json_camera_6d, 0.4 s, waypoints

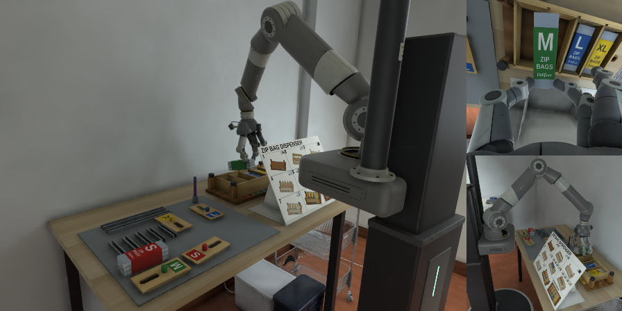R 74 9 1306, 7 98 21, 62 -20 76, 35, tips 0 -31 175, 30 96 176, 0 28 177, -30 95 176. Base. Camera 493, 2 -97 -24
{"arm": {"position": [0.074, 0.009, 1.306], "rotation": [-0.780, -0.078, 0.621, 0.622, -0.204, 0.756], "gripper": 0.035, "thumb": [0.000, -0.031, 0.175], "index": [0.030, 0.096, 0.176], "middle": [0.000, 0.028, 0.177], "ring": [-0.030, 0.095, 0.176]}, "base": [0.000, 0.000, 0.000]}

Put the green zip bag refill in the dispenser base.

{"arm": {"position": [0.080, 0.015, 1.331], "rotation": [-0.674, -0.103, 0.731, 0.736, -0.181, 0.653], "gripper": 0.020, "thumb": [0.000, -0.008, 0.167], "index": [0.030, 0.096, 0.176], "middle": [0.000, -0.004, 0.164], "ring": [-0.030, 0.094, 0.176]}, "base": [0.000, 0.000, 0.000]}
